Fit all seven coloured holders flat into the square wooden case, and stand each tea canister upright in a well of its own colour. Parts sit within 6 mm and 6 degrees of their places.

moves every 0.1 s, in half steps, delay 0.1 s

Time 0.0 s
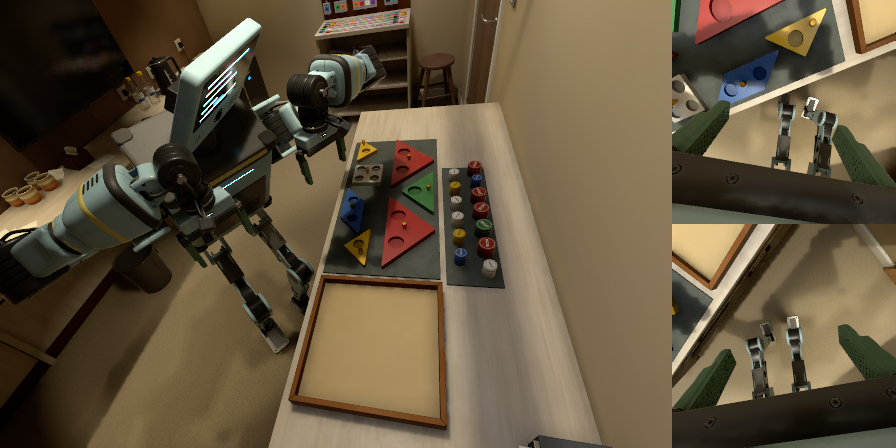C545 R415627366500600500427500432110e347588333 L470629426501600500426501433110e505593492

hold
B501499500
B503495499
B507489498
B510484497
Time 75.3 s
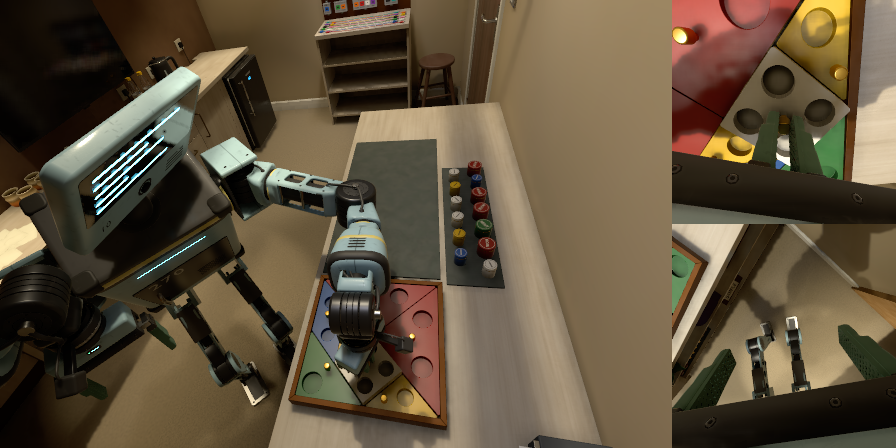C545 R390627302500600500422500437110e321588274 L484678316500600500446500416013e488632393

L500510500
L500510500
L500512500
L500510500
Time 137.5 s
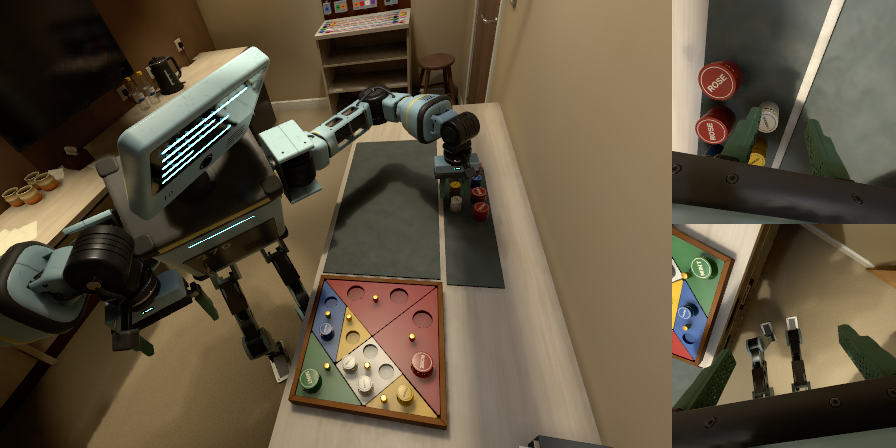C545 R406627317500600500413500451110e332588301 L558671432500600500401500514047e510621493

L520534522
L509522509
hold
hold
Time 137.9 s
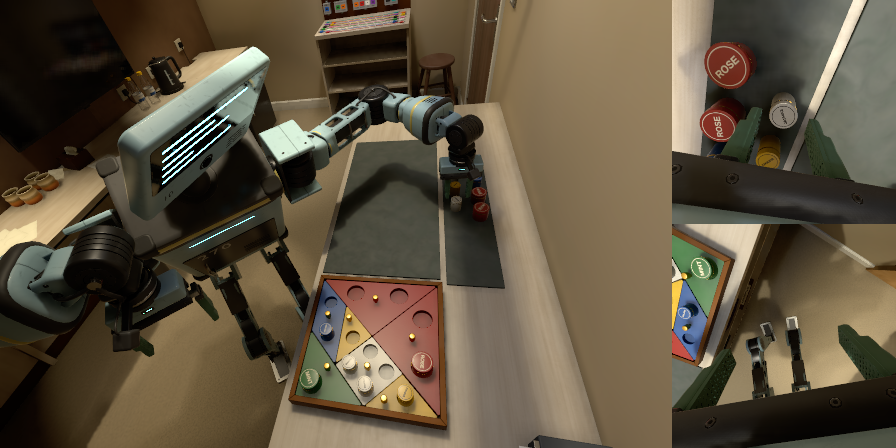C545 R406627317500600500413500451110e332588301 L562677437500600500401500513047e509621494

hold
L500512500
L501524498
L501532498
L500534500
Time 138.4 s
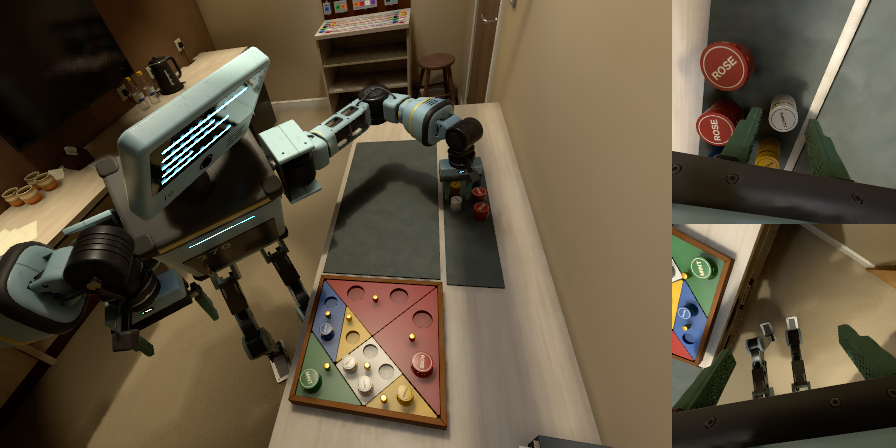C545 R406627317500600500413500451110e332588301 L562679436500600500401500514047e509621494

L500526500
L500514500500500500475
L500506500
L500504500
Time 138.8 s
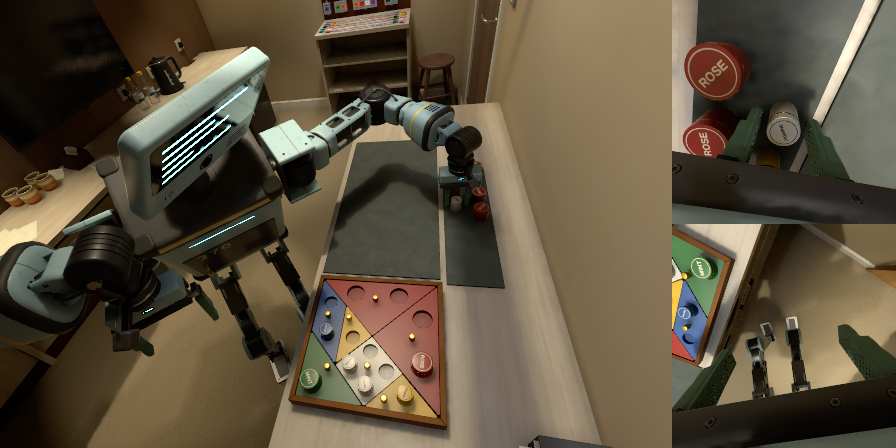C545 R406627317500600500413500451110e332588301 L562685436500600500401500513039e510621493

hold
hold
L500474500
L497444496
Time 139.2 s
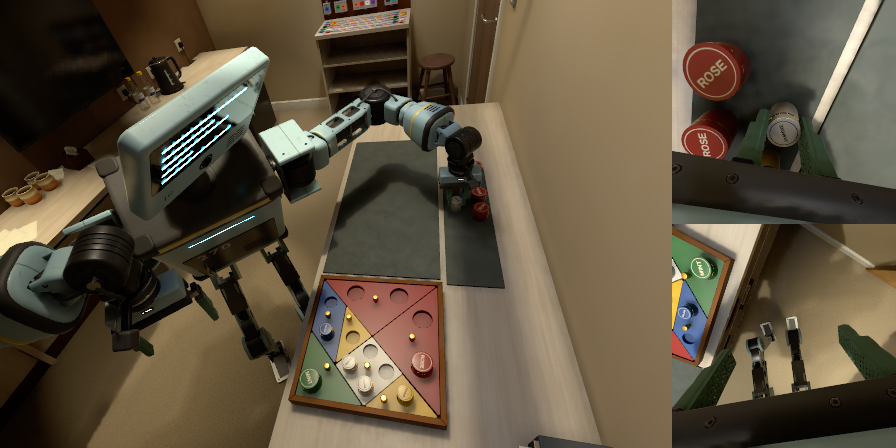C545 R406627317500600500413500451110e332588301 L561685437500600500401500513031e510621493

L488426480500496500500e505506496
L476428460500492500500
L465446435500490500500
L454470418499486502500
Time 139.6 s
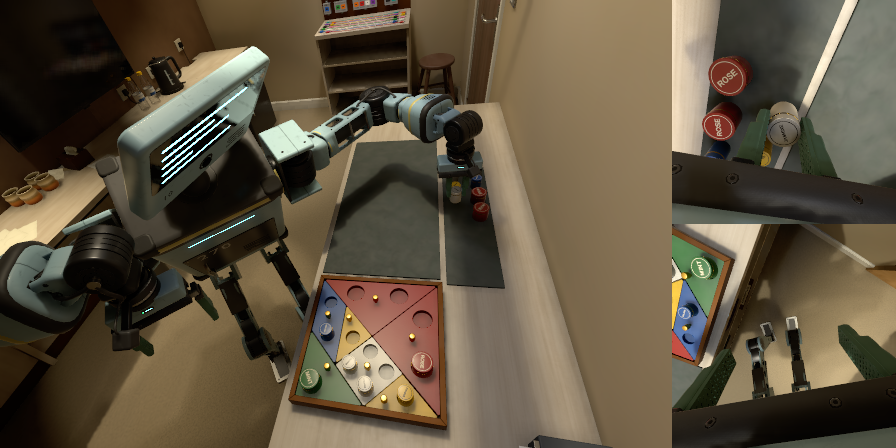C545 R406627317500600500413500451110e332588301 L558670430501600500400501509031e511622492

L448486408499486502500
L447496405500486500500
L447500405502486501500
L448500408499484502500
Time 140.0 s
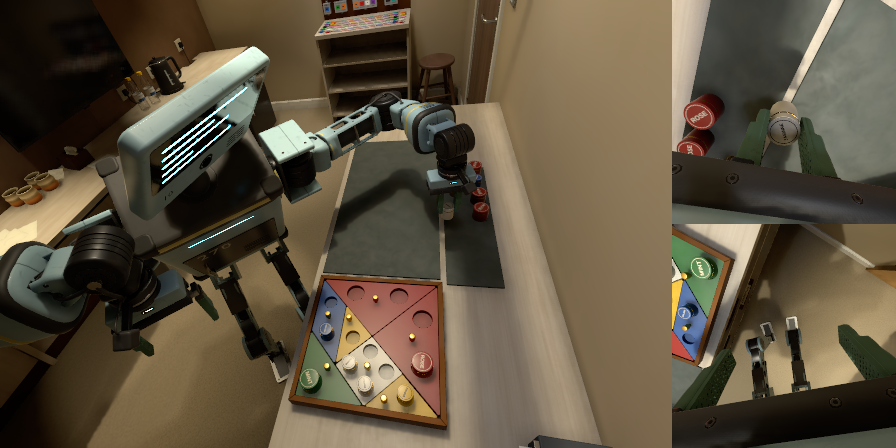C545 R406627317500600500413500451110e333588301 L545667408501600500400501497022e520623480

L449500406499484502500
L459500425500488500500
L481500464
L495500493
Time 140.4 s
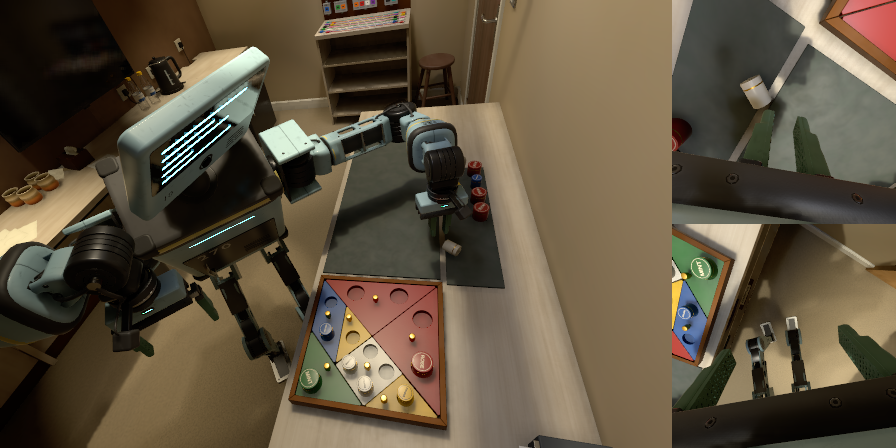C545 R406628317500600500413500451110e332588301 L537667393501600500401501489022e526626469

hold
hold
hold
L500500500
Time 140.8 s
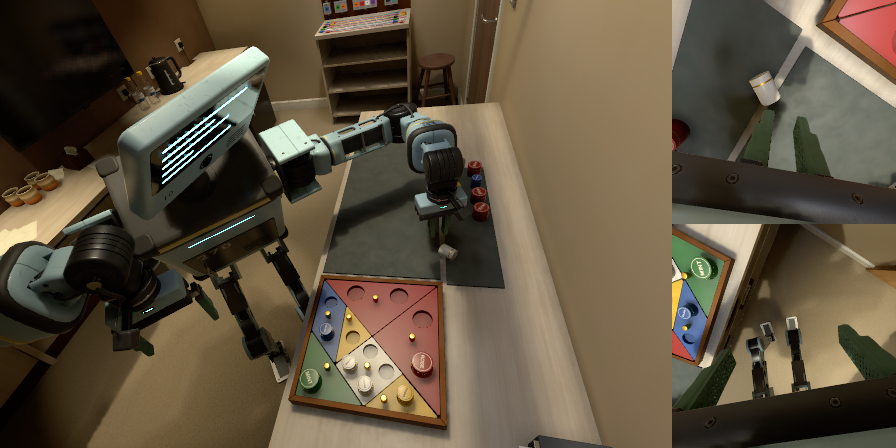C545 R406627317500600500413500451110e332588301 L537667393501600500401501489022e526626468

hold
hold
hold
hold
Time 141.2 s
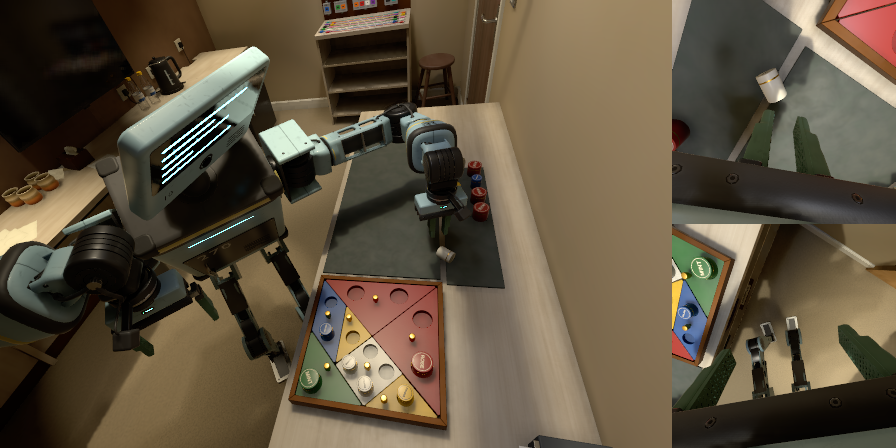C545 R406627317500600500413500451110e332588301 L537667393501600500401501489022e526626468

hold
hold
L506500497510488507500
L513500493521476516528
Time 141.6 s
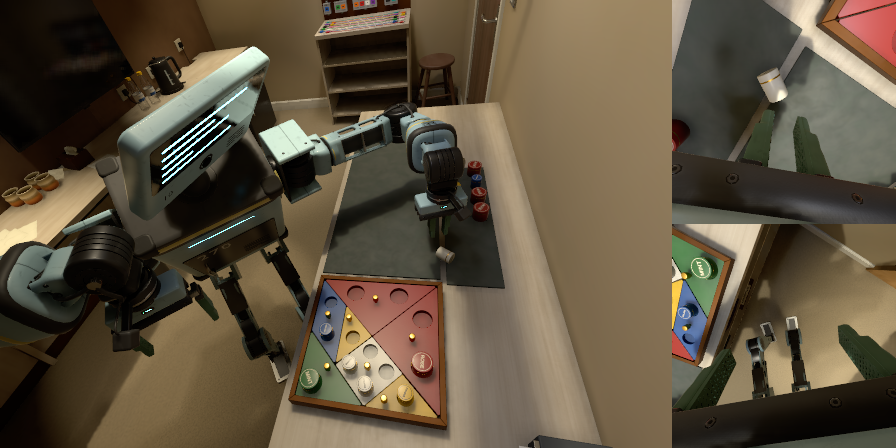C545 R406627317500600500413500451110e332588301 L537667393500600501401500488022e526626468

L515500490526472519500
L514500492524472518500
L510506494524474515500
L508512498523478512500e509500457
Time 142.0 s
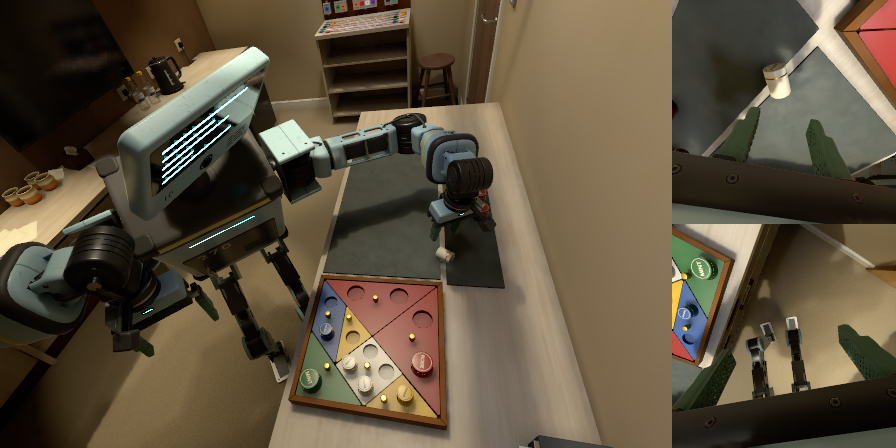C545 R406628317500600500413500451110e332588301 L540667391484597517406491466050e530628456

L509516496524480511500e508484461
L509514496524478511500e507474458
Re497496501 L506514497526476512500e505470457
L503516499529476509500e505468453
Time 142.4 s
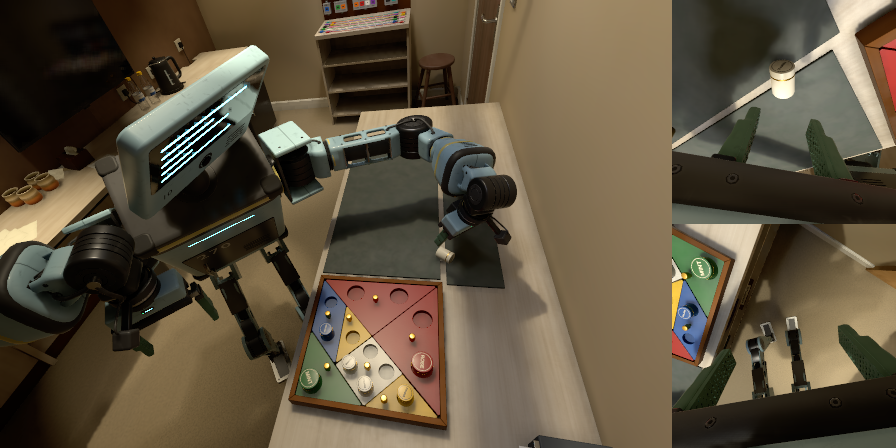C545 R406627317500600500413500451110e332588301 L542670390471591531414490449050e532626447

Re499500502 L501518503532476508500e502470451
Re499500502 L498516504532476508500e498470449
L498514504526480507500e497476455
L499512502514490503500
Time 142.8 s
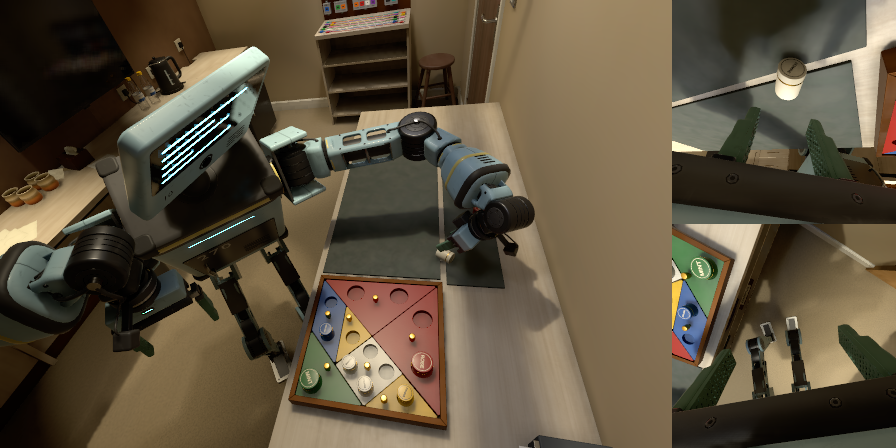C545 R406628317500600500413500451110e332588302 L542674390458579545426499433050e532619436

L499512502
hold
hold
hold
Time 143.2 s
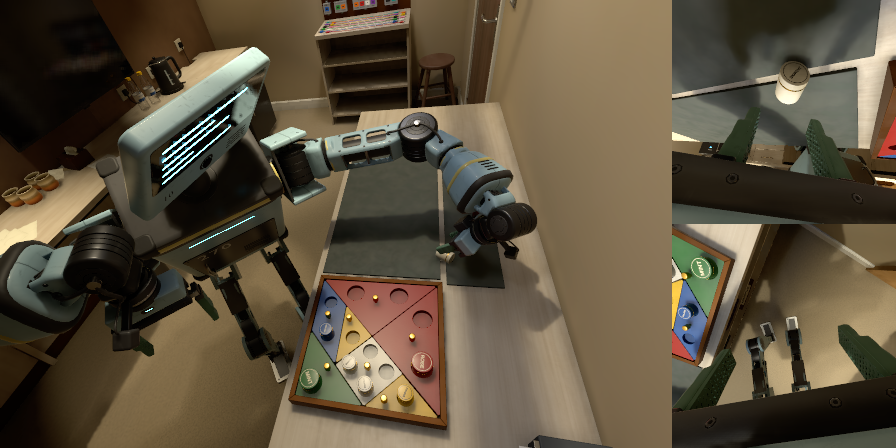C545 R406627317500600500413500451110e332588302 L542676391456577547427501431050e532618433

hold
hold
L502500501
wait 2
L499514502
L498528504501500503500
L499536502
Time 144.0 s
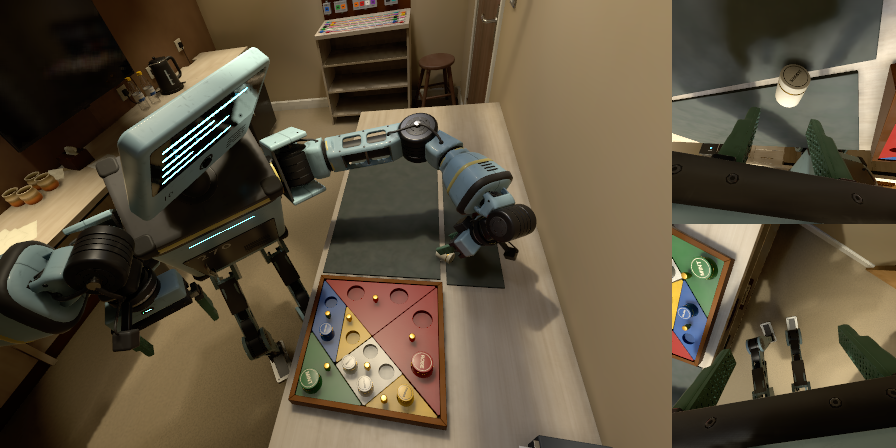C545 R406627317500600500413500451110e332588302 L542678391456577547427501431050e532619433

L500540500
L500536500
L500530500
L500520500
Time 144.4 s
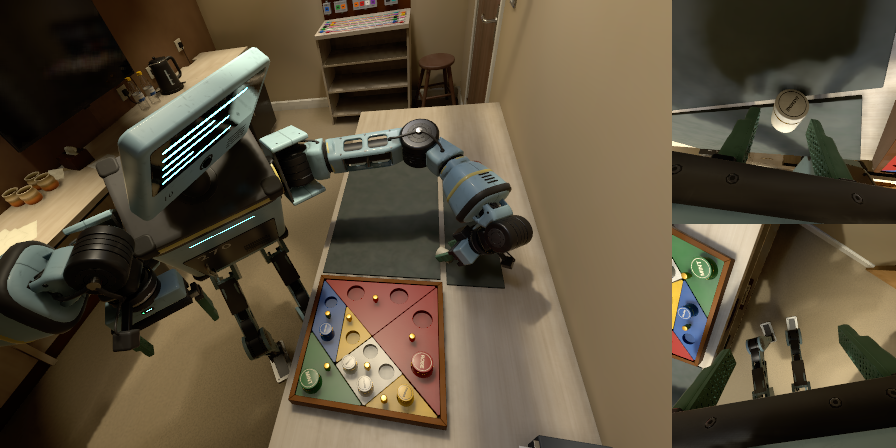C545 R406627317500600500413500451110e332588302 L542686391455576547427500431050e532622431

L500512500498500499472
L501506498
L502504501
hold
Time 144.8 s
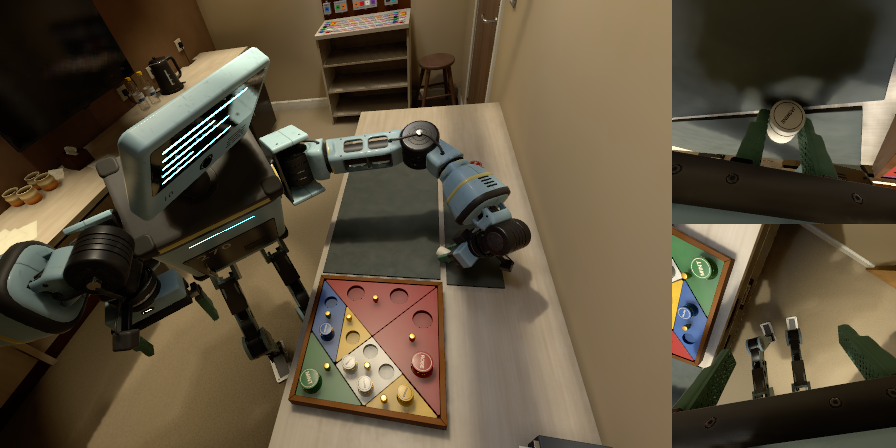C545 R406627317500600500413500451110e332588302 L542688391456577547427500431031e532623431

hold
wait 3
L500486500
L500468500
L500450500e501478507
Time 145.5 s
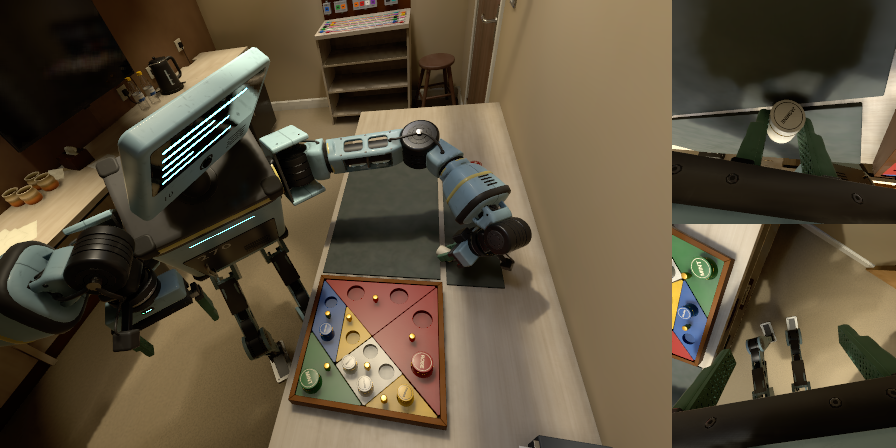C545 R406628317500600500413500451110e332588302 L542686391456577547427500431031e532623431

L500444500497502496500e498474512
L510458494480502482500e498478546
L523480492460500465500e497488580
L528486490449500456500
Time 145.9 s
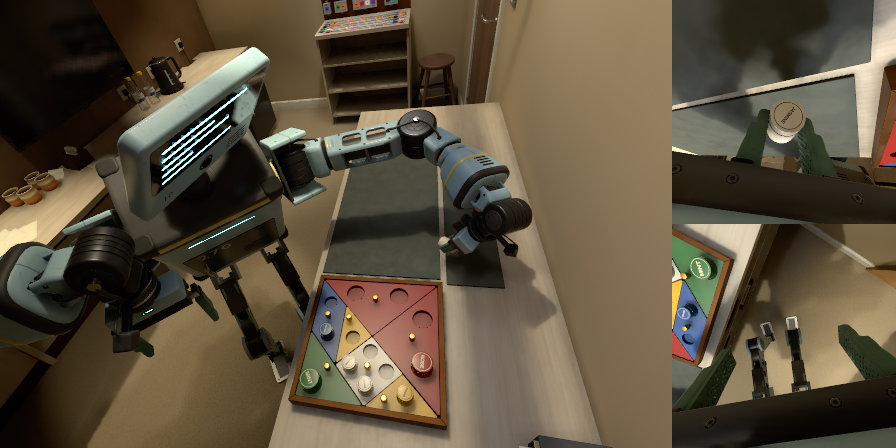C545 R406628317500600500413500451110e332588302 L544676390464585538427500432031e532618437

L526486489450502454500
L527482487450502454500
L528484486449500456500
L528498486450500454500
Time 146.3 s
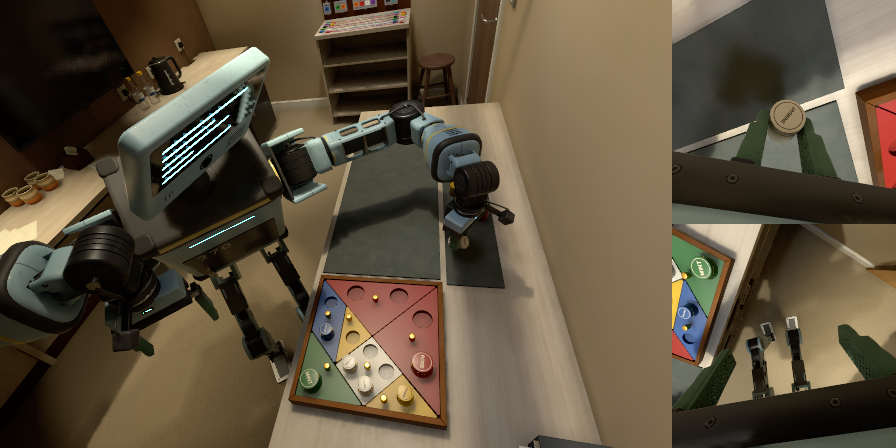C545 R406627317500600500413500451110e332588302 L550673388498600501426499433031e529621458

L526510487451500455500
L525514488451500455500
L524512490450500454500
L524510490451500453500
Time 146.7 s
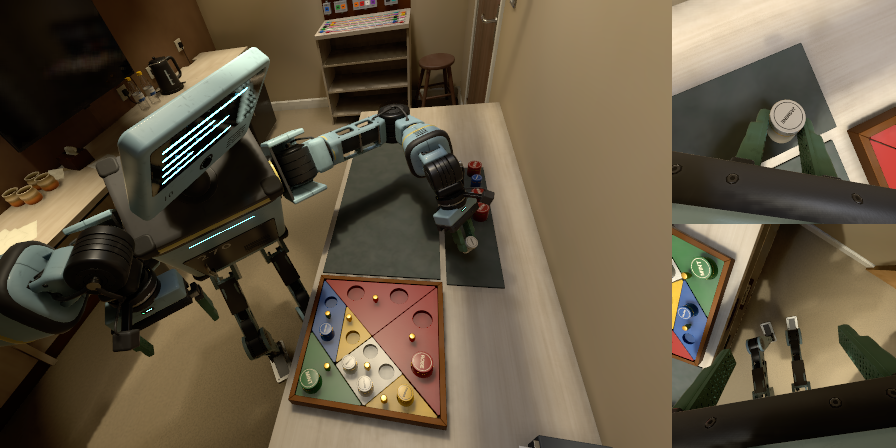C545 R406627317500600500413500451110e332588302 L555674385531588465426500433031e522630477

L521510491453500456500
L510520494470502472500
L503532499
L502538501
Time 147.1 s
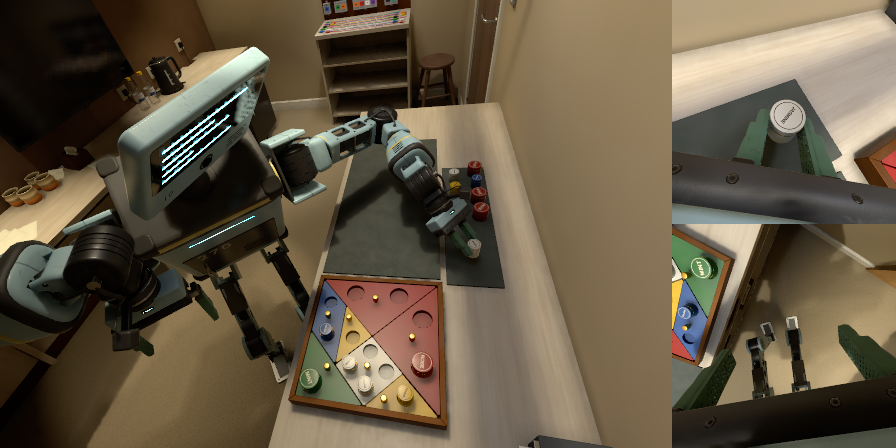C545 R406627317500600500413500451110e332588302 L558677383551564443425500434031e513637489

L502536501
L502522501
hold
hold
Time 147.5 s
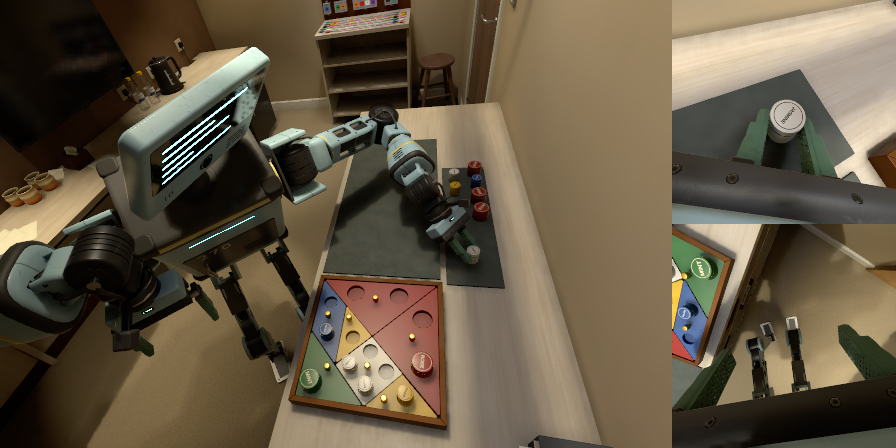C545 R406627317500600500413500451110e332588302 L559683383551564443425500434031e513637489

hold
L500502500
L499506502498500499500
L499510502
L499512502498500499500
L500512500
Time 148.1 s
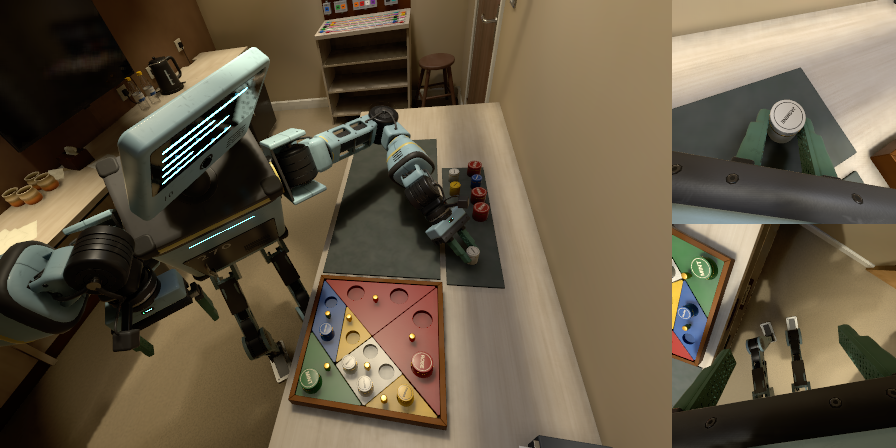C545 R406627317500600500413500451110e332588302 L558684383551564442425500434031e513637489

L502510501
L500510500
L500508500e503492499
L500500500500500500500
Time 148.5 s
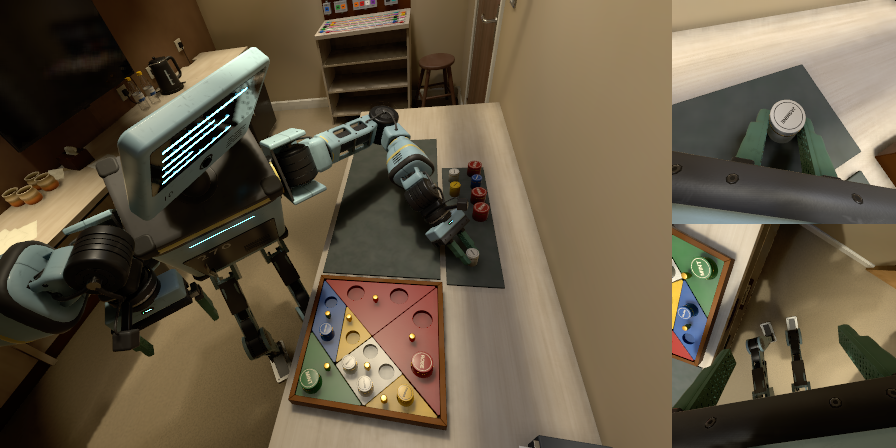C545 R406627317500600500413500451110e332588302 L558686383551563442425500434031e513637489

hold
hold
hold
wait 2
L500500500500500500516
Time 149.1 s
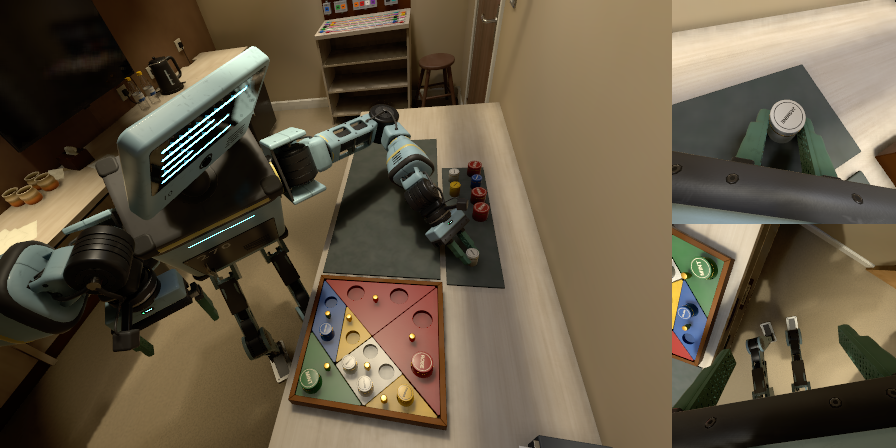C545 R406627317500600500413500451110e332588302 L558686383551563442425500434031e513636489

L500498500
hold
hold
hold
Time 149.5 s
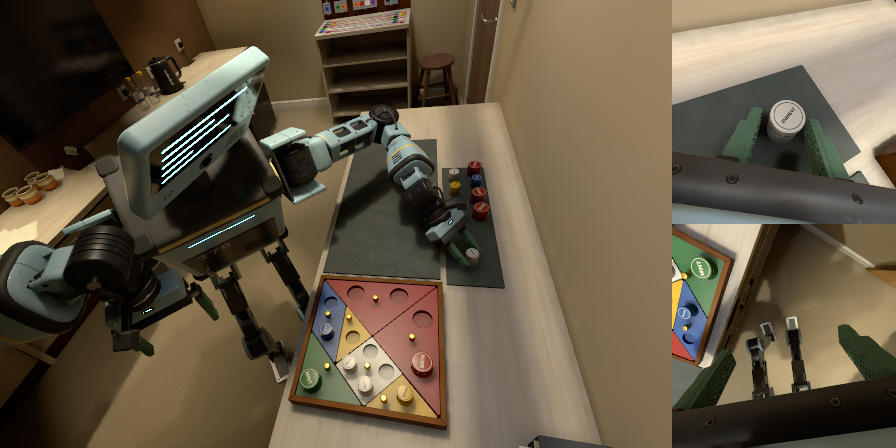C545 R406627317500600500413500451110e332588302 L558686383551563442425500434047e513636489

L500484500e496508503
L500466500
L500450500
L500444500504500502500
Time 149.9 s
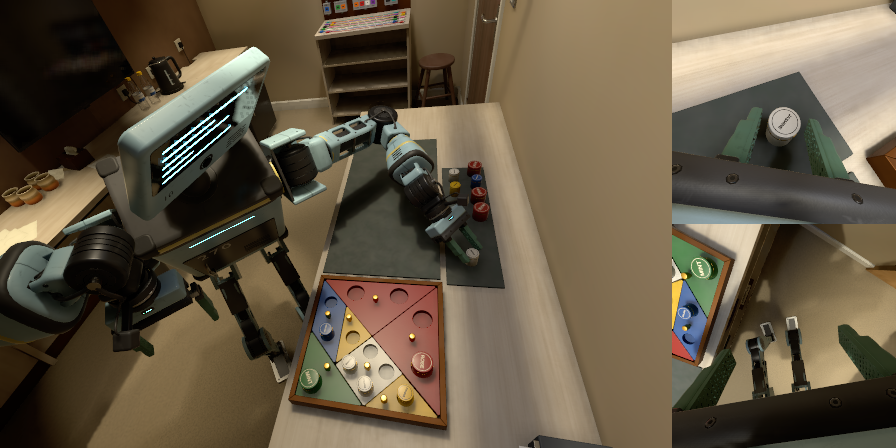C545 R406627317500600500413500451110e332588302 L558681383551563442425500434047e512637490

L501452498513502509500
L499466497525506516500
L499474497531506522500
L499478497533506523500
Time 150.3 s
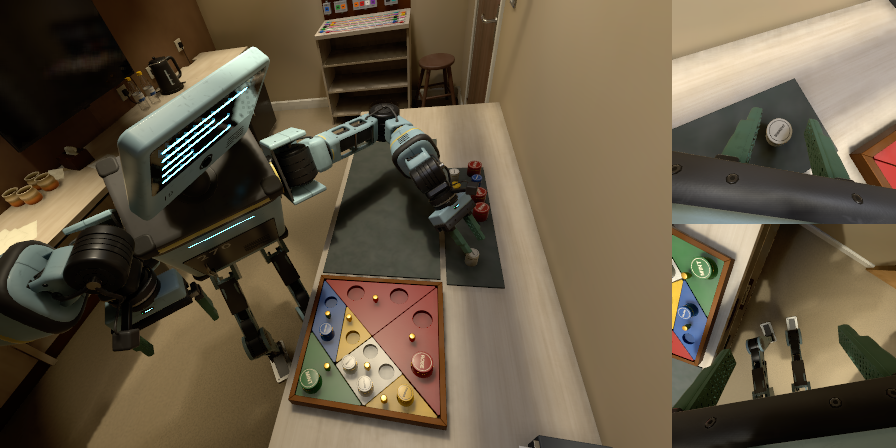C545 R406627317500600500413500451110e332588302 L558672383544574450423502436047e515634487

L499492497531508522500
L500508496531508523500
L502518496531506523500
L502520496531506522500
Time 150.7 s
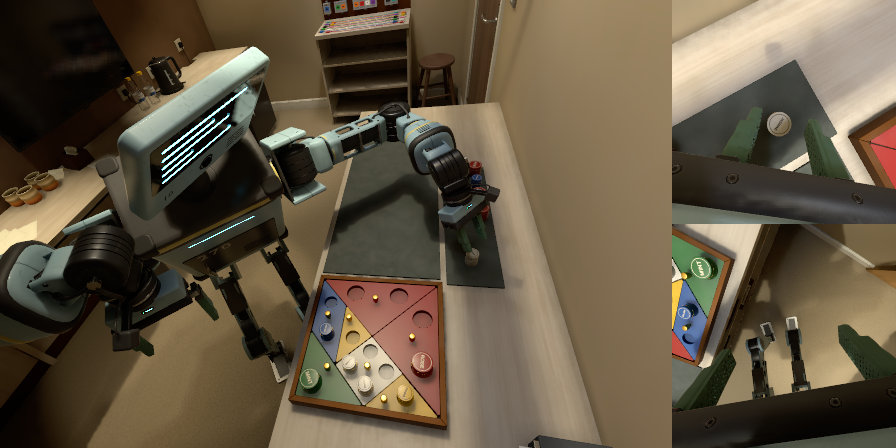C545 R406627317500600500413500451110e332588302 L559671383527591468419503441047e522629476

L500518500531506522500
L495516504531504523500
L494516506531504523500
L494516506529504522500
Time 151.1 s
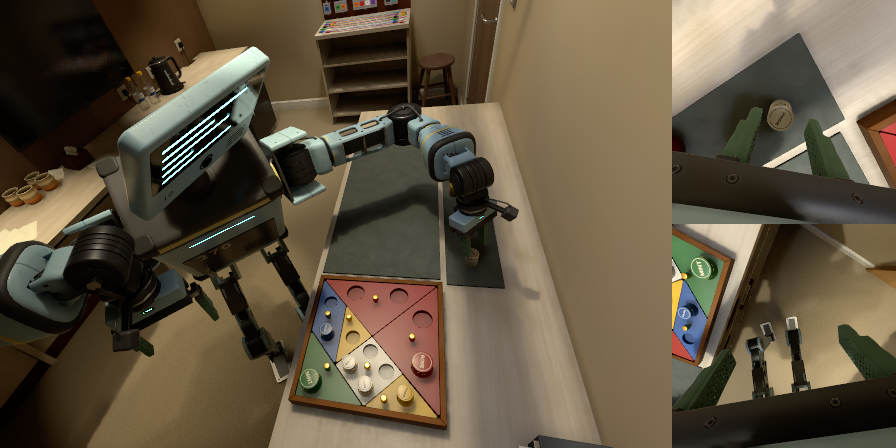C545 R406627317500600500413500451110e332588302 L558675383509599490416502445047e528625463

Re500500500 L495510504517502514500e507486465
L499504502
L502498501500500500500
hold
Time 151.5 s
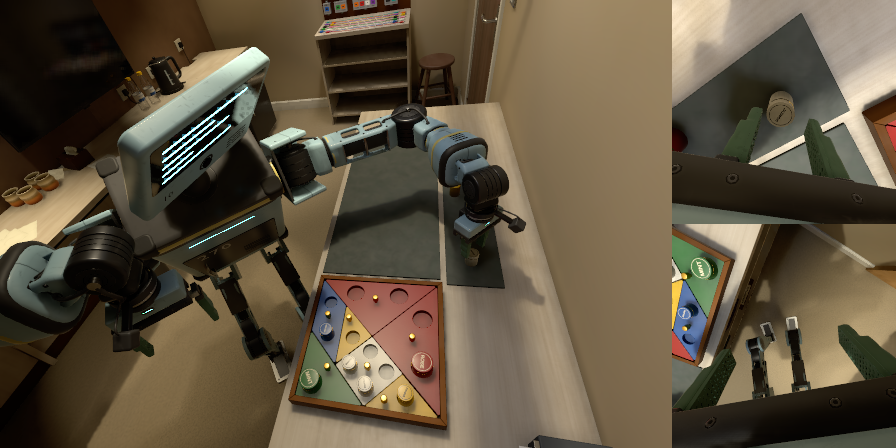C545 R406627317500600500413500451110e332588302 L558677384501600500415501447047e530622456

L500502500
L504510500
L508520502
L506532501
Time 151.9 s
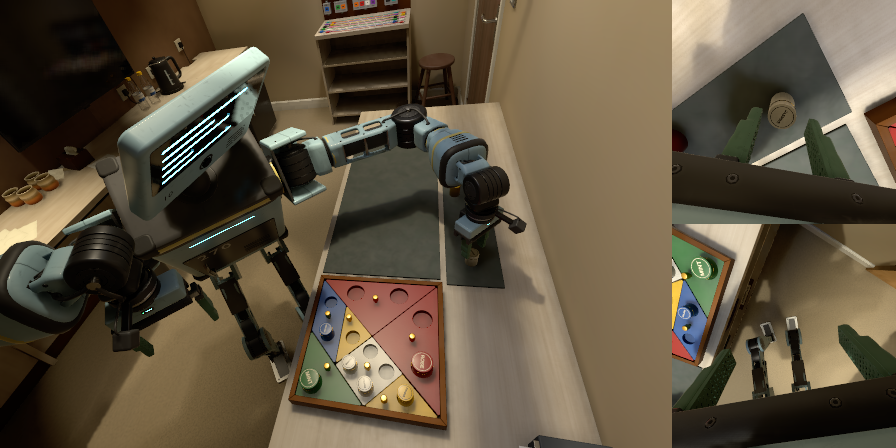C545 R406627317500600500413500451110e332588302 L558678384501600500415501447047e530622456

L502538501
L500530500
L500516500500500500475
L500508500
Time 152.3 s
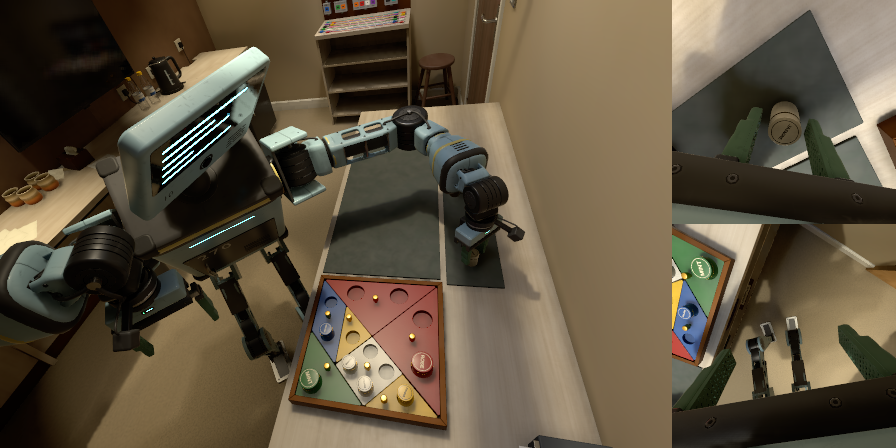C545 R406627317500600500413500451110e332588302 L559685384500600500415501447047e530624456

hold
hold
hold
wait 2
L498472499
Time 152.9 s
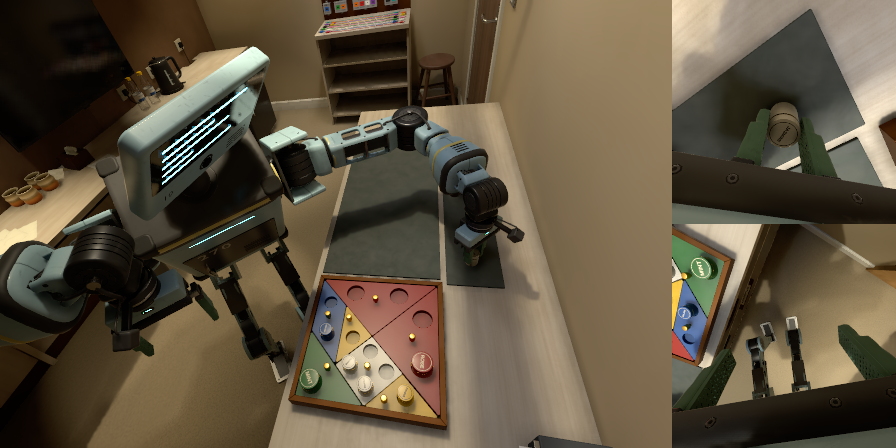C545 R406627317500600500413500451110e332588302 L559686384500600500415501447031e530624455

L496442495
L484426482
L466428466
L448448445
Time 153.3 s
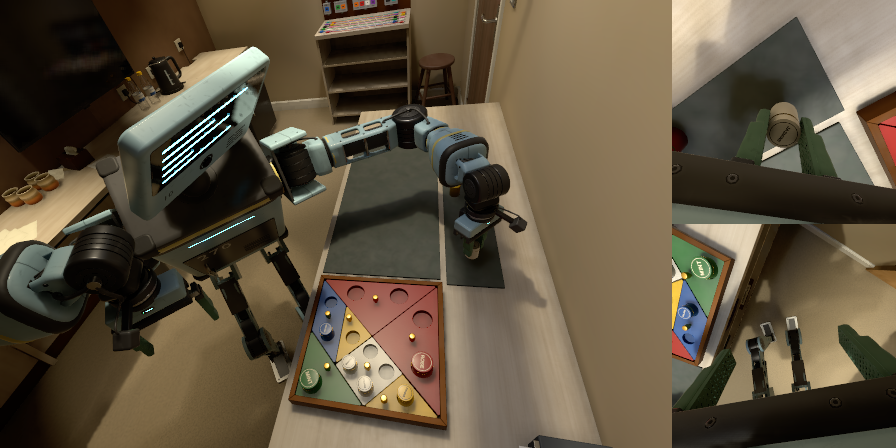C545 R406627317500600500413500451110e332588302 L556673381501600500415501447031e530622455

L433470430e505474448
L427486421e505474441
L426494419e503480431
L425500421e500480429
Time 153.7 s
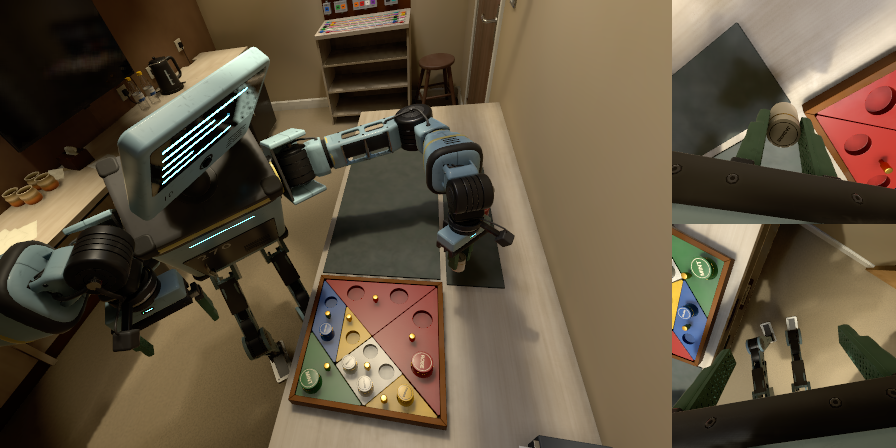C545 R406627317500600500413500451110e332588302 L542667366501600501415501447031e532617444

L425500421
L426500419
L425502421499502502500
L425500421
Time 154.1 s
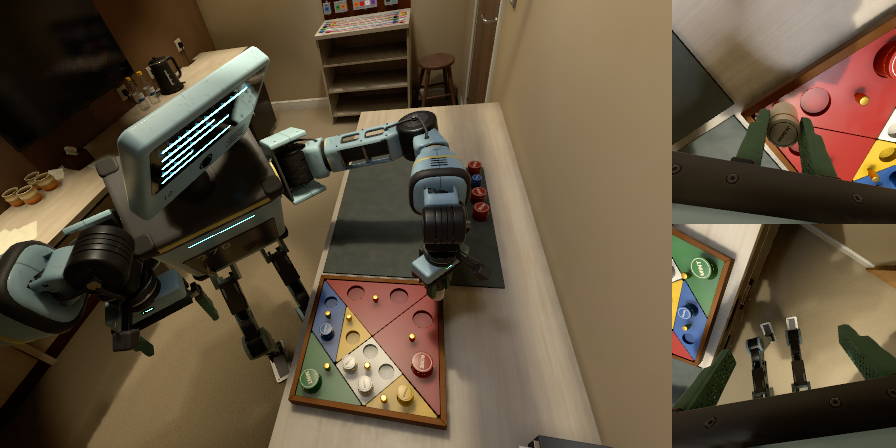C545 R406627317500600500413500451110e332588302 L523667346500600501415501447031e530613422

L425498421e477486417
L425500421e470482413
L427500421
L425502421
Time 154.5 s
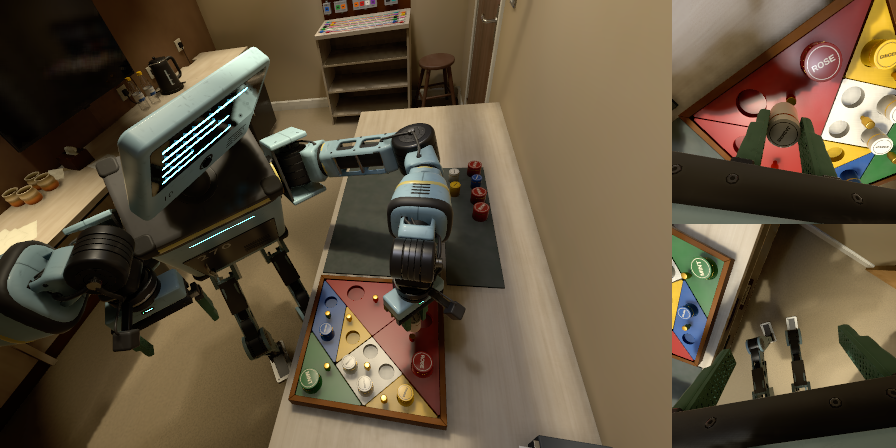C545 R406627317500600500413500451110e332588302 L509667331500600501415500447031e526611408

L429510425
L444524440
L461538458e474514456
L482546479e487516477
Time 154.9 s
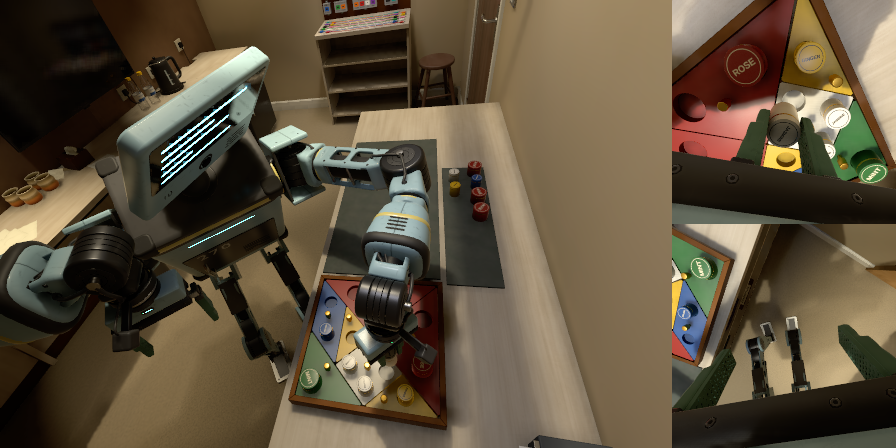C545 R406628317500600500413500451110e332588302 L495671316500600501415500448031e518612391

L497542494498500499500e498516492
L502526501
hold
L500498500
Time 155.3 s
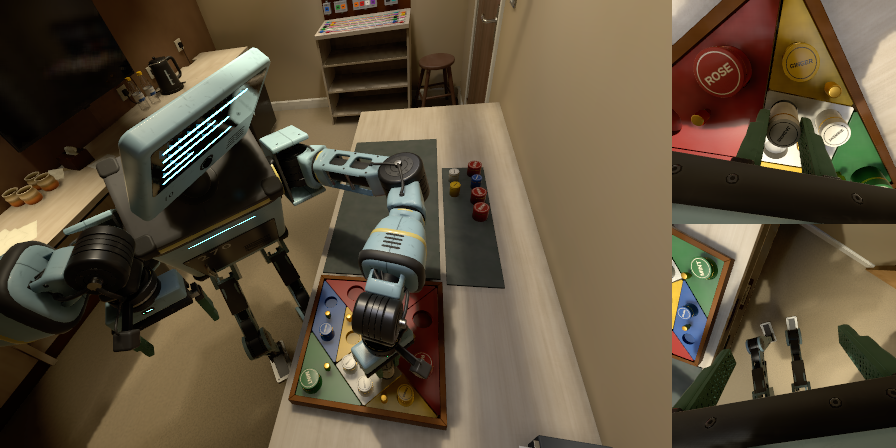C545 R406628317500600500413500451110e332588302 L493679314500600500415500447031e516615388

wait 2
L500502500
L497504501
L497508501
L499510502
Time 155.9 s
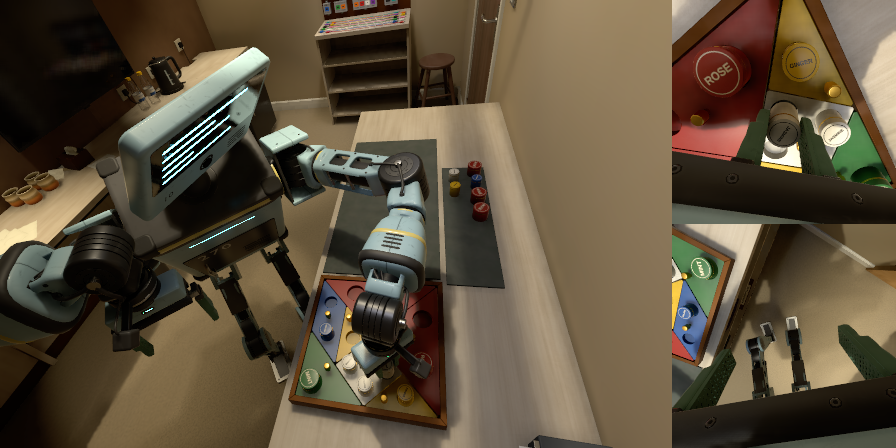C545 R406627317500600500413500451110e332588302 L493679314500600500415500448031e516615388

L500510500
L500510500
L500512500
L500512500
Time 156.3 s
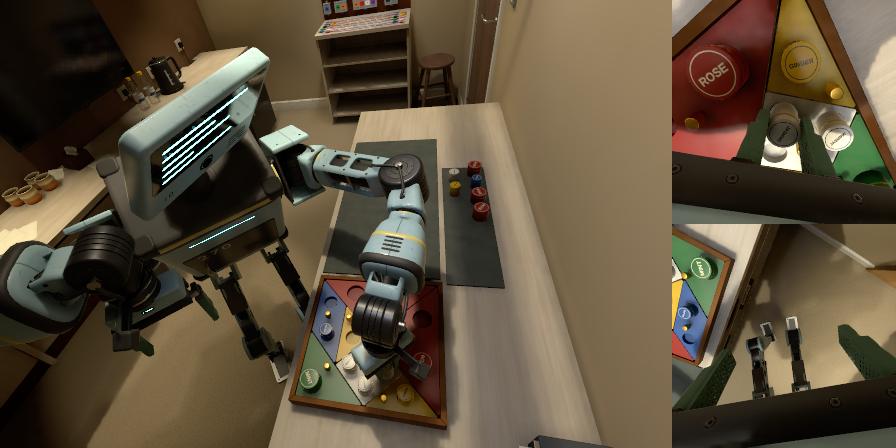C545 R406627317500600500413500451110e332588302 L493681314500600500415500448031e516616388

L500510500
hold
hold
L500500500500500500510
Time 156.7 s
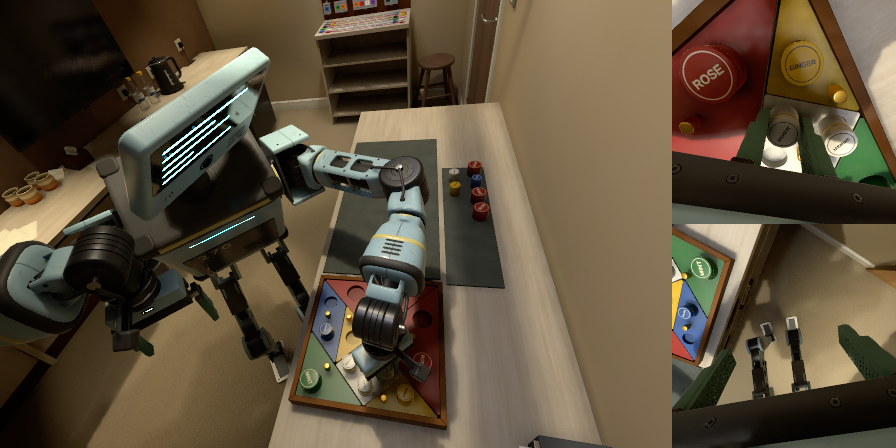C545 R406627317500600500413500451110e332588302 L493683314500600500415500448031e516617387

hold
L500498500
hold
hold
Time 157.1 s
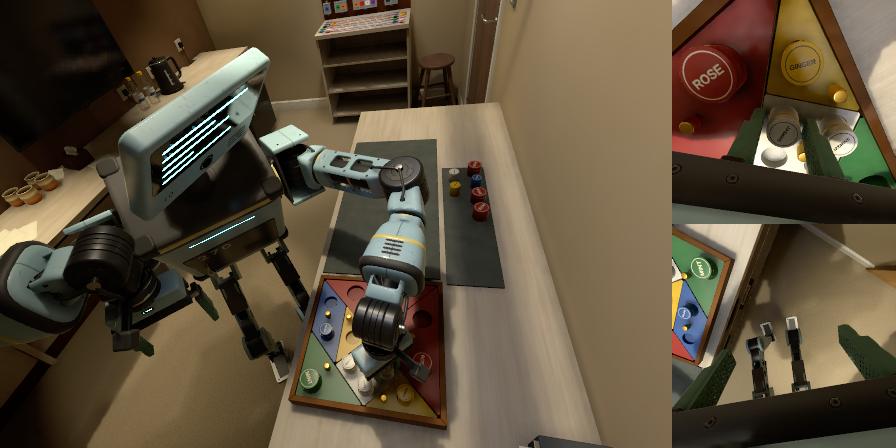C545 R406627317500600500413500451110e332588302 L493683314500600500415500448041e516617387

hold
L500472500
L504444505500500500518
L520438527e516466534
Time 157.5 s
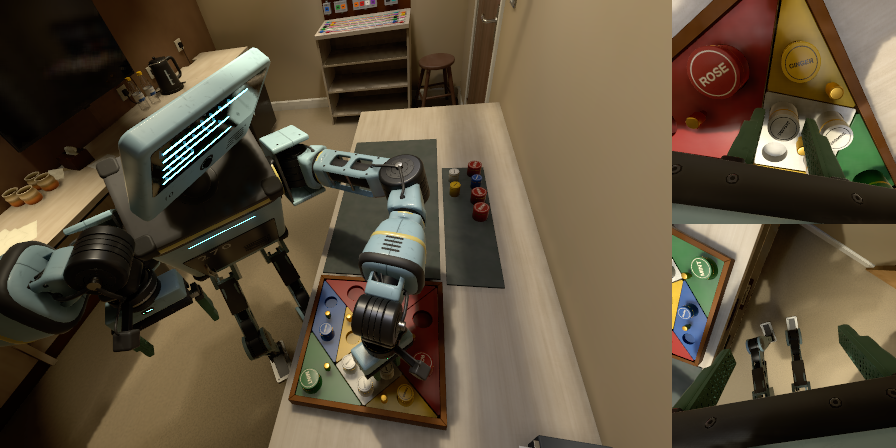C545 R406628317500600500413500451110e332588302 L493678314500600500415500448041e516616388

L539450553e531474556
L557472572e542488577
L564492583e543500585
L565500585e539502592
